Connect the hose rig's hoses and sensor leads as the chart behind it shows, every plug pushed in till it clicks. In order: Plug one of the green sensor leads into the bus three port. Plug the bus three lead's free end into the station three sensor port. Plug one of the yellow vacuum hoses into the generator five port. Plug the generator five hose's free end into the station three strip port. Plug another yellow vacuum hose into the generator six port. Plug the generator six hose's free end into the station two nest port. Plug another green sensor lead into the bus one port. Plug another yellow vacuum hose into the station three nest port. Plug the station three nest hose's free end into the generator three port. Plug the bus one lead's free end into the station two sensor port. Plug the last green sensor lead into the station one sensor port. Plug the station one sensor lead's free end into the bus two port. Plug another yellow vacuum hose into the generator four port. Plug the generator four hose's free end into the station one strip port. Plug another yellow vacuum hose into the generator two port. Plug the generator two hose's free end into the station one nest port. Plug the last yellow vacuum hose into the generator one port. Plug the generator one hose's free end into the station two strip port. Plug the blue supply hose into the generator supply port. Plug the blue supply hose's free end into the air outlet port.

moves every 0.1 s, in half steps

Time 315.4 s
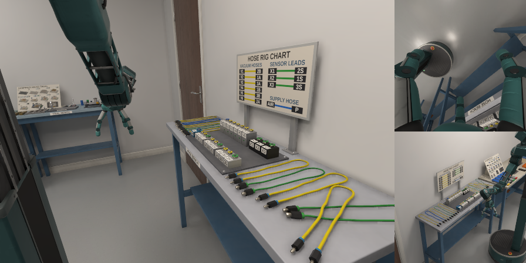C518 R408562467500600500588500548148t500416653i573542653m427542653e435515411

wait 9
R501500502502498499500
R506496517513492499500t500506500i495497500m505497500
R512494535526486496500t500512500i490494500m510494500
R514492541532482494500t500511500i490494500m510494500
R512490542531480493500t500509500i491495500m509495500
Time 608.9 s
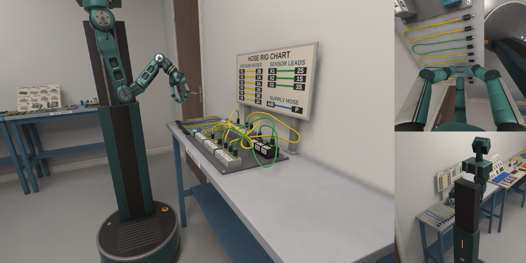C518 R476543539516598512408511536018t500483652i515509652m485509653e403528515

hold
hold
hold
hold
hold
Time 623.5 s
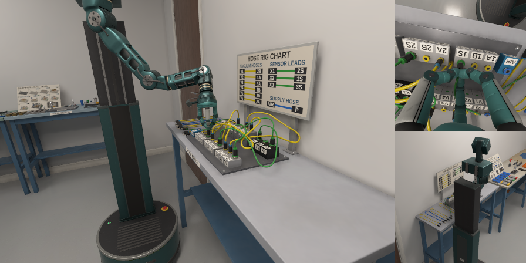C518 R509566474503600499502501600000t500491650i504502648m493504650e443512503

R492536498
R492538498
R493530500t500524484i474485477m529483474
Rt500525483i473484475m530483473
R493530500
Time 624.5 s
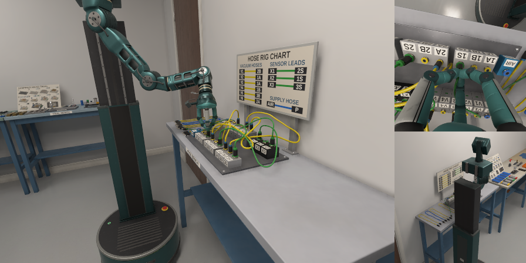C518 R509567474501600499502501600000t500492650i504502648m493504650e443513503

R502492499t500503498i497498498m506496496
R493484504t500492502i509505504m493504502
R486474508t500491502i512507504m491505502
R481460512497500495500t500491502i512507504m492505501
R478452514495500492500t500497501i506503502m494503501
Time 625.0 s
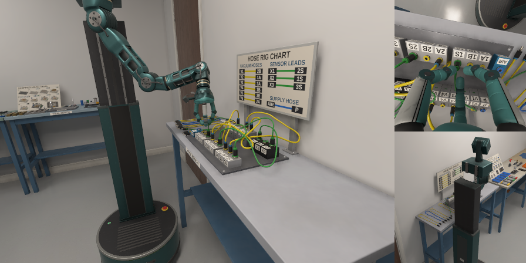C518 R506561476504600498502502600019t500482652i515509652m485509652e441514504

R473444514493500488500i501501501m498501501
R472434515490500485500m501500500
R470430516489500483500m502499500
R473434517490500485500
R485460510
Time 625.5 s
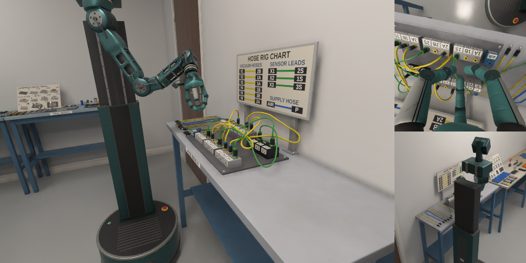C518 R499543480518598489503510599019t500482653i515509653m485509653e432520508

R495488503499500498500
R502500499
hold
hold
hold
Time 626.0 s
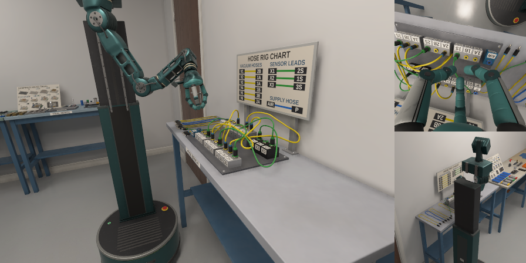C518 R499543480517598489503510599019t500482653i515509653m485509653e432520508

R495500529502496503500
R489500559503492508500
R486500579499482506500
R482502589497474502500
R480506597499468503500
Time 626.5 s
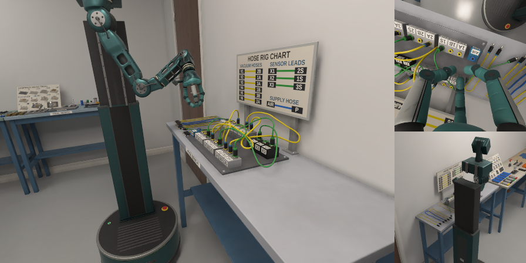C518 R496543495515598491490511599018t500482653i515509653m485509653e429521514

R480512600502466503500
R480524600507468507500
R483536598512470511500
R487550588518476517500
R488560578523484521500
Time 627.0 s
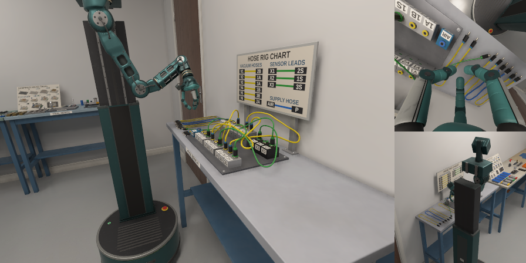C518 R491553524506600504462499592018t500482653i515509653m485509653e423523520

R491564565524492527500
R492564552522498531500
R496560538516504533500
R499556524508510532500
R503542512501514532500
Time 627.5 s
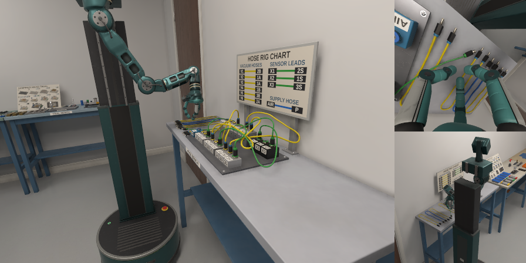C518 R489569535477596518468475592018t500482653i515509653m485509653e432519522

R502528503497516533500
R503516501495516529500
R502510499495514526500
R502506499493512523500
R502504499494510520500
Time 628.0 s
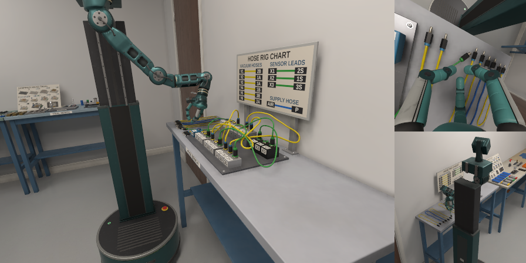C518 R489572535456588518487474596018t500482653i515509653m485509653e447508525

R500500500496506512500
hold
R500500500
hold
hold
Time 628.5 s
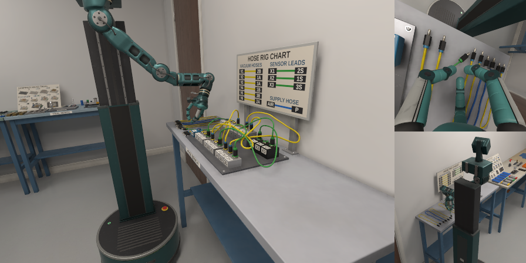C518 R489572535453587518490475596018t500482653i515509653m485509653e451504526

R500500500503496493500
R497502499505492485500
R493504500506490482500
R491506501503492486500
R493510504499498503500
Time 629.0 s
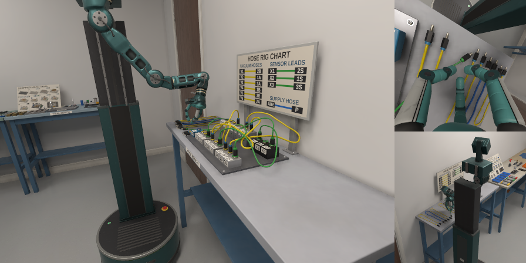C518 R488573535462591518481474595018t500482653i515509653m485509653e443511525

R493514504496504519500
R488524507494498518500
R479538508496488509500
R473546510498486504500
R476544508500490500500
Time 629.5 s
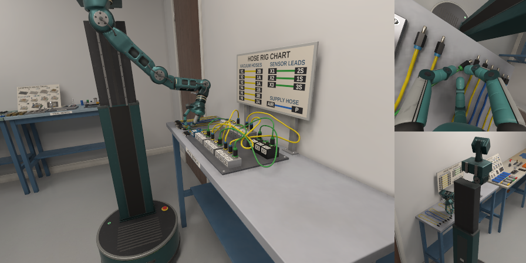C518 R483582538451586512478475594018t500482653i515509653m485509653e447507528

R486538504
R496530500
R500524500t500502501m502499500
Rt500503501i499500500m504498500
Rt500503501i499500500
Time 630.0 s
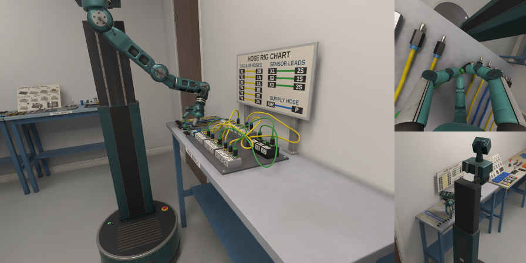C518 R482585538451586512477474594014t500489651i519511653m489507652e450505529

Rt500503501i499500500m503498501
Rt500502501i499500500m503498501
Rt500503501m503498501
Rt500498501m504498500
R492520503t500502499i494497498m504498498
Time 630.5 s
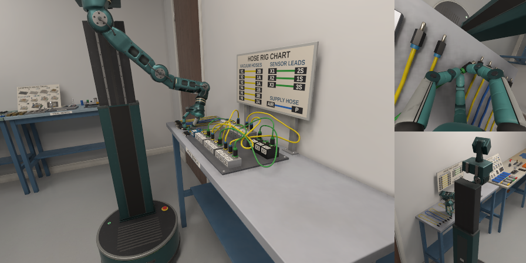C518 R483585538451587512477474594011t500492652i520511653m491505652e449505529

R492518503t500505498i491495497m507496496
R492510503t500506497i490494496m508495495
R492500503t500504498i491495497m507496496
R494490501
R496480500
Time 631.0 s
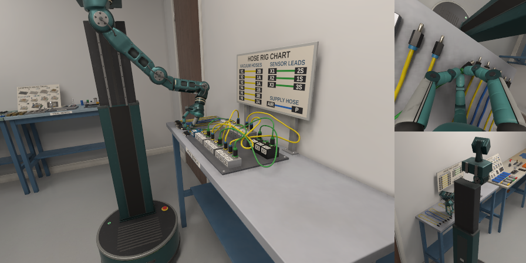C518 R482583538451586512477474594006t500492652i513508650m492505652e447508528

R497470499i497498499
R499464498
R500458500
R500456500
R500472500
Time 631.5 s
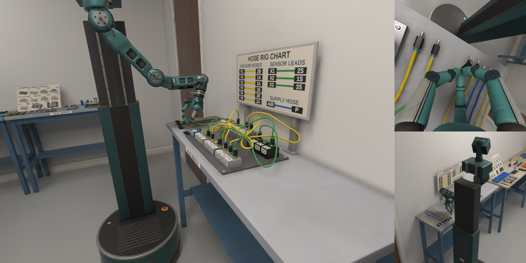C518 R482573538452587512477475594005t500492652i512507650m492505652e443511527

hold
hold
R500500500
R500498500500498500500
R500496500502496492500
R500494500504492483500
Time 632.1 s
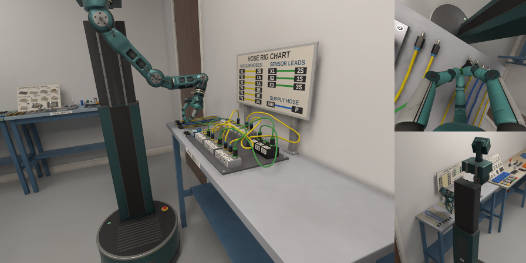C518 R482573538453588511475475594005t500492652i512507650m492505652e442512527

R497492499505488478500
R496486500505486474500
R498480501503486470500
R504474502502486468500
R513464506500486467500
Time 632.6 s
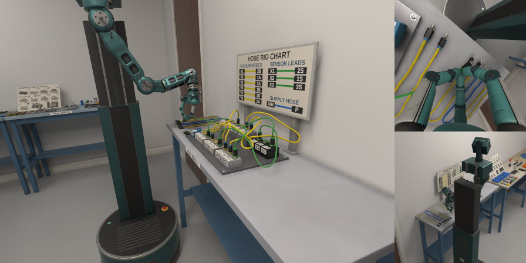C518 R482568538475596510458480589005t500492652i512507650m492505652e429520525

R526452512498490466500
R547440518493498466500
R560436524492504468500
R553448521493500466500
R537464514497492464500
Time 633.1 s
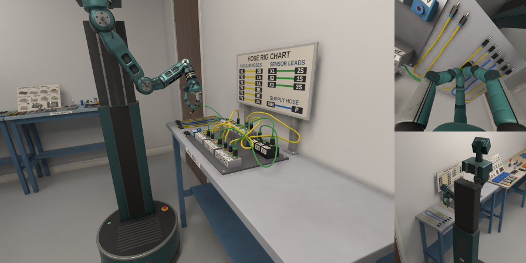C518 R495554542506600504452499588004t500492652i512507650m492505652e428520528

R527474509499488465500
R524474509498490463500
R525474510498490463500
R528474511498488463500
R531474511498488463500
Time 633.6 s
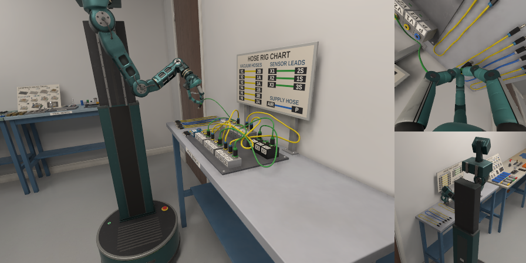C518 R503546545538592505446518582004t500492652i512507650m492505652e420523527

R530474510498490466500
R531472511499490465500
R531470511498488463500
R531470511498490466500
R531470511499490468500
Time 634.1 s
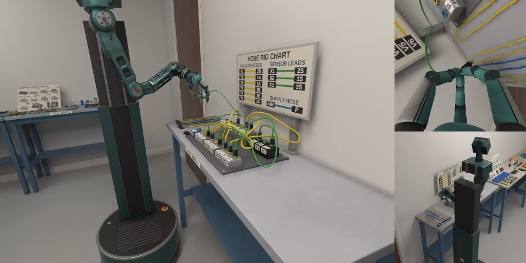C518 R512539548562578508446535577004t500492652i512507650m492505652e414525524

R532472513499492472500
R528478511499494479500
R518486506500496488500
hold
hold
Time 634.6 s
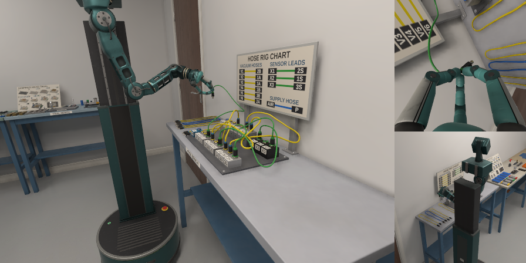C518 R519533551575565511449545573004t500492652i512507650m492505652e414526524

hold
hold
hold
B501500500
B506500500
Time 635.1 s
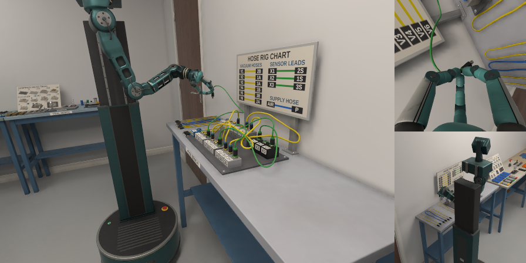C518 R519533550575565511449545573004t500492652i512507650m492505652e414526524

B516500500
B527500499
B538500499
B547500499
B554500499
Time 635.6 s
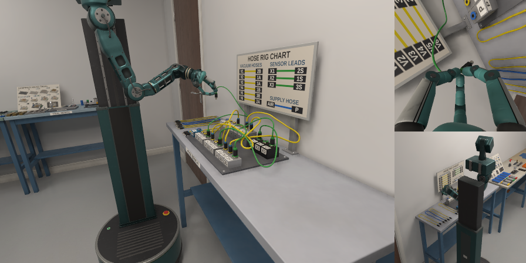C518 R523533535575565511450546573004t500492652i512507650m492505652e419526509

B560500498
B565500498
B568500498
B568500498
B567500498
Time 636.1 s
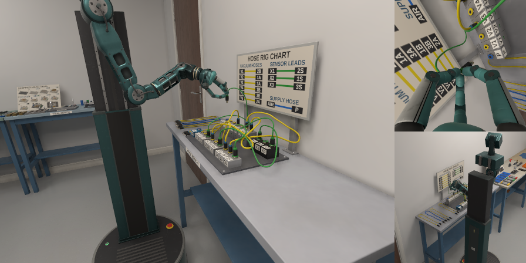C518 R535533502575565511450545574004t500492652i512507650m492505652e430526476

B565500499
R499500503499500498500 B560500499
B554500499
B546500499
B537500499
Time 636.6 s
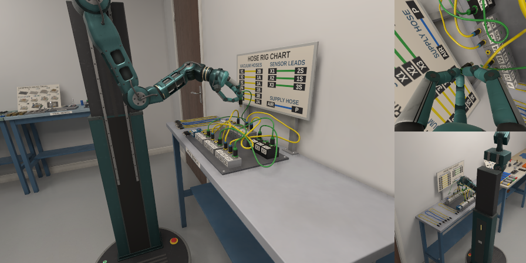C518 R545533471575565510451546574004t500492652i512507650m492505652e439526447

Rt500505498 B527500499
Rt500506497i498499499m509495495 B516500499
Rt500505498i500500499m507496496
hold
Ri501500500
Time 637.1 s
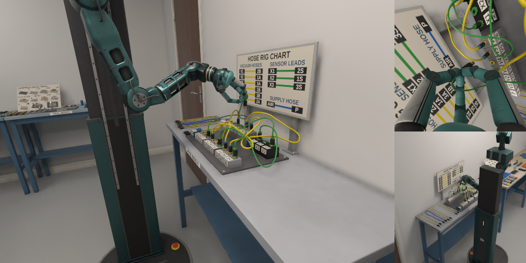C518 R547533464575565510451546574003t500492652i511506649m492505652e442526439

Ri500500501m508496496
Rt500506497i499499500m509495495
hold
Rt500505498i499500500m507496496
hold
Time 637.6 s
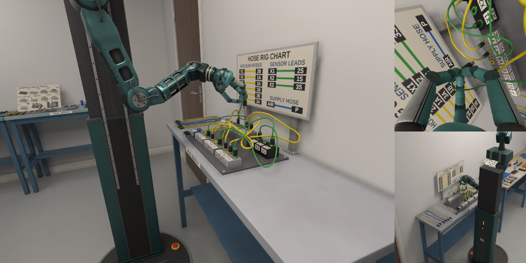C518 R547533464575565510451546574003t500492652i511506649m492505652e442526439

hold
hold
hold
hold
R514500470
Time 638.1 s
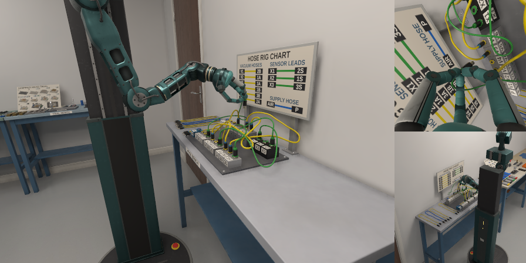C518 R547533464575565510451546574003t500492652i511506649m492505652e442526439

R530500442
R536500418
R534502411
R528520409502498499500
R522542422
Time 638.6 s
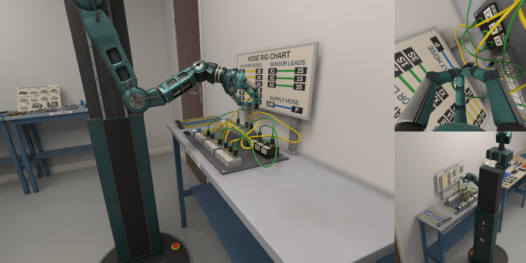C518 R555535444575565511450545574003t500492652i511506649m492505652e443526433

R513566449m508496496
R505582478
R507582496
R514570503t500506497
R522550510
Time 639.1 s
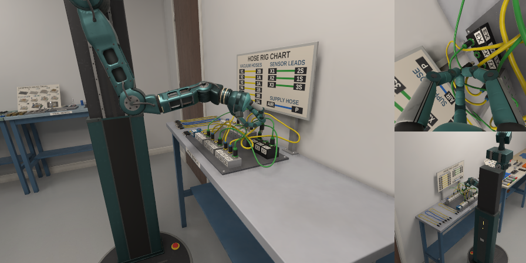C518 R559554437576565511450546574003t500492652i510506649m492505652e442526431

R525532510
R519514507
R507504503
hold
hold
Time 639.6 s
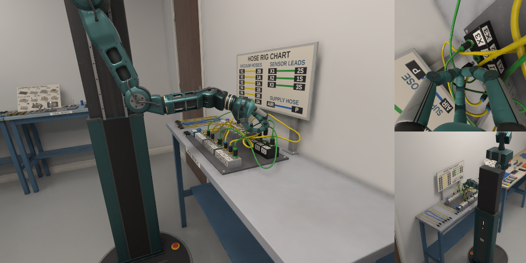C518 R562559439576565511450546574003t500492652i511506649m492505652e445525432

hold
hold
hold
R499510498497504492500
R497518499495510484500
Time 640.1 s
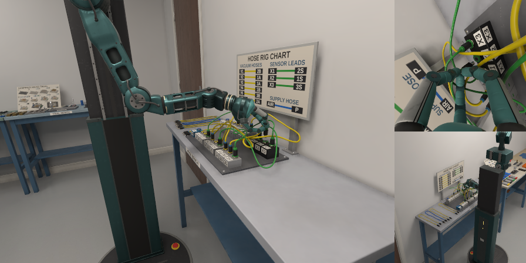C518 R562559439577563510452547574003t500492652i510506649m492505652e445525432

R497518502497508488500
R500512500
R502508499
R500508500
R500508500
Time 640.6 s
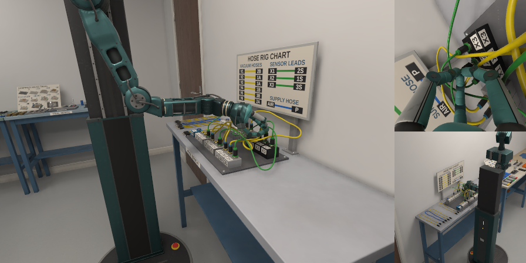C518 R562562439581559506457551575003t500492652i510506649m492505652e445525433

R500510500
R500510500
R497514499
R499516498
R500518500
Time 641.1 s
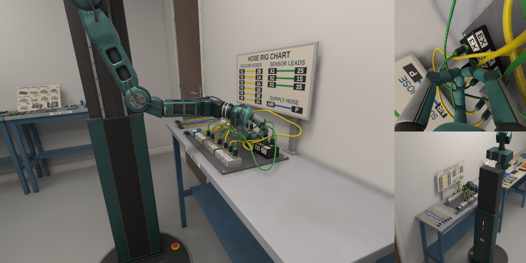C518 R562564439581558506458551575002t500492652i510506649m492505652e445525433

R502518499
R500520500
hold
hold
Rt500506497i501500501m509495495
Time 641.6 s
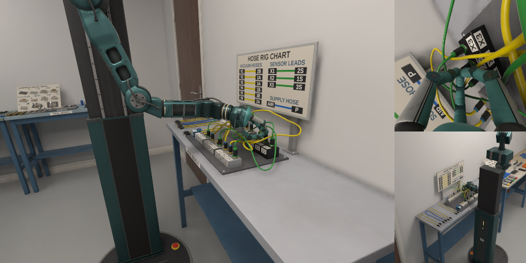C518 R562565439581558506458551575002t500492652i509505648m492505652e446525433

R501516497t500507496i499500500m510494494
R501514497t500508496i499499500m511494494
R499506498t500509496i498499499m512493493
R499498498499498506500i497498499
R503496498495494515500t500505497i499499500m508495495
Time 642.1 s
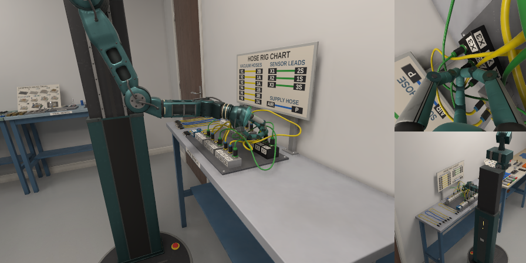C518 R562565439580559507457550575000t500493652i508505648m492504652e445525433

R503496498491490524500t500498499i503502503m500500498
R503494498490488530500t500493500i505503504m495503500
R503494498490486530500t500492501i505503504m494503501
R504494500490484530500t500493501i505503503m495503501
R507496500491486531500t500497501m496502501
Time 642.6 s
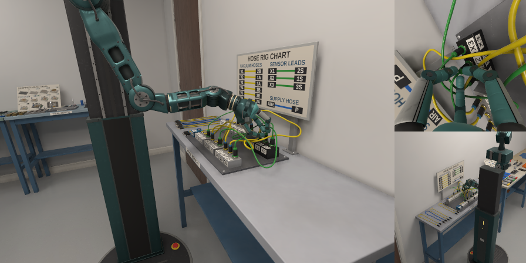C518 R562564438563577509437543565013t500485653i513507652m488507652e450524432

R508496502491486531500t500500499m497502500
R507496503490484530500t500501500
R507496503490484530500
R508496502490486530500i499500500
R508496502490486530500i499499499m499501501
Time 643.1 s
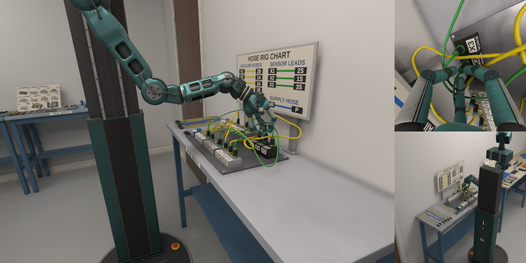C518 R563563439540591509421529554016t500485653i515508653m486508652e463518433

R507496503491486531500
R507496503491486531500
R507498503490486530500t500503500i497499500m501499501
R507498503490486530500t500505500i496498500m504498500
R506498501492486529500m504497500
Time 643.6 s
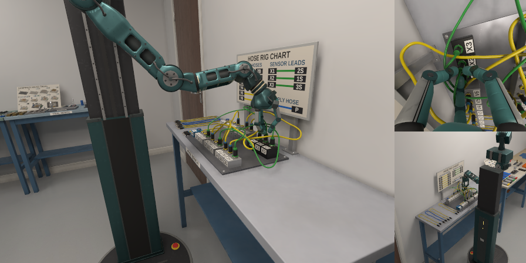C518 R564563439509599504408507539010t500488653i512507652m488507653e478507435

R503498501494492518500t500506497i492495496m509495496
R502502499t500517490i479488486m521488486
R499504498498500501500t500517490i480488485m521488485
R497504499t500516491i481489487m519489487
R497506499
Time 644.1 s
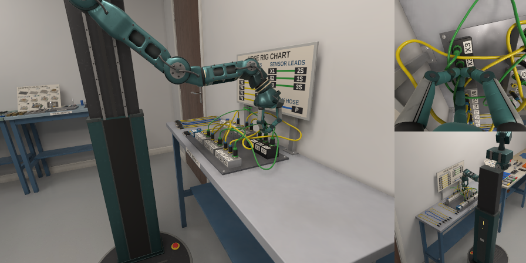C518 R565563439501600501407500536001t500491651i507504651m492505651e482502436

R500510500
R500516500
R497522499
R494526499
R494532499
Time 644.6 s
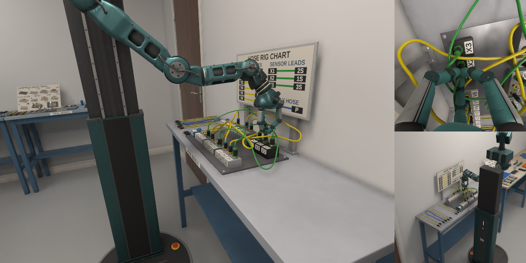C518 R565564439502600501407502536001t500491651i507504651m492505651e483502435

R494536499m519489487
R496532498t500516491
R491532496i481489487
Ri480489486m520488486
Rt500517490
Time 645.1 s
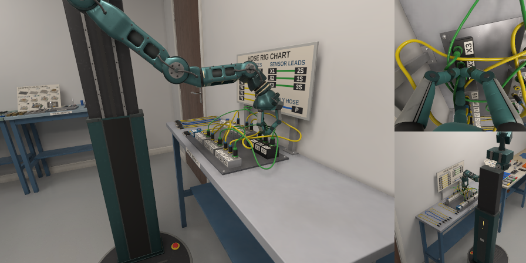C518 R565565439503600502407502536001t500491651i507504650m492504651e482502435

hold
hold
R491528496m521488485
R494514499i479488485
R500498500i480488485
R501494502t500511493i486492490m515492490
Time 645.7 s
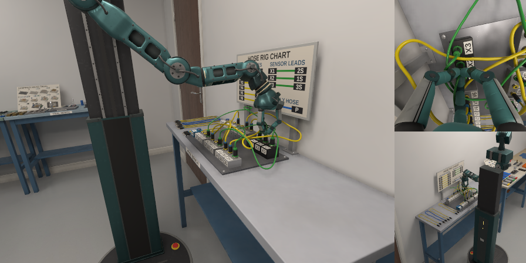C518 R565564439501600501407501536001t500491651i507504650m492504651e482503435

R500494500t500500499i498499498m503498498
R492484495t500493501i507504502m494503502
R487468491t500491501i508505502m493504502
R484452486502500496500t500492501m492504501
R481442484506500494500t500494501m494503501
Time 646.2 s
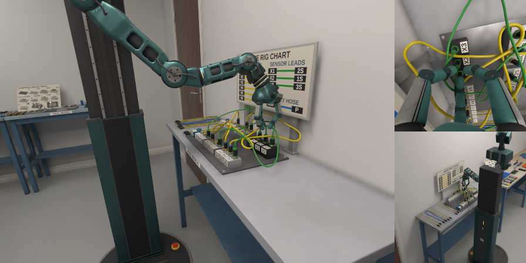C518 R562556437503600502407502536018t500482652i515509652m485509652e479505434

R478426480510500489500t500499500i501500500m498501500
R476414480512500485500t500501500m501500500
R473408479514498484500t500502500
R474412481513498487500
R485444488507500493500
